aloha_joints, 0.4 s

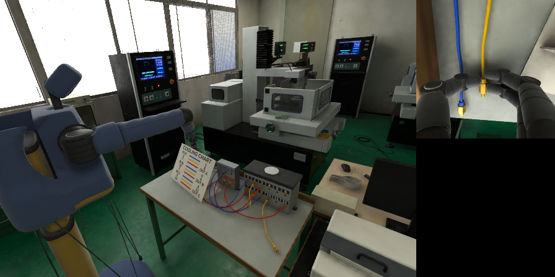R joints 91 0 -127 65 -56 16 -32, 884 73 856, -1 0 -100, -98 -18 1, 6, tips 0 -19 158, 15 6 161, -15 13 160. Torso joints 838. Base. Camera -9 -1223 1787, 58 71 -40, 75 -66 -7
[1.593, 0.007, -2.221, 1.128, -0.979, 0.283, -0.554, 0.04, 0.000, -0.019, 0.158, 0.015, 0.006, 0.161, -0.015, 0.013, 0.160, 0.838, 0.000, 0.000, 0.000]

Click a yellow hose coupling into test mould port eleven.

[1.632, 0.022, -2.201, 1.167, -1.004, 0.290, -0.545, 0.00, 0.000, -0.014, 0.157, 0.015, 0.005, 0.159, -0.015, 0.009, 0.159, 0.838, 0.000, 0.000, 0.000]
